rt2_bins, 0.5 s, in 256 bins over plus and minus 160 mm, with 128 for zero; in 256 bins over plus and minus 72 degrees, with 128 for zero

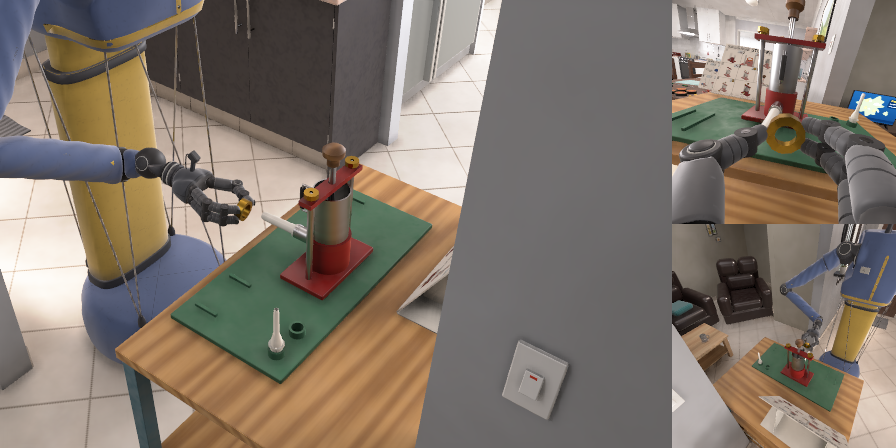R 625 -240 958, 99 11 -11, 12 -99 9, 41, tips 0 -32 176, 15 32 178, -15 32 178. Base. Camera 1561 -1261 2030, -42 65 -63, 82 58 5

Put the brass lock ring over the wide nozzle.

0 128 157 113 137 121 118 212 128 128 128 128 128 128 128 128 128 128 128 128
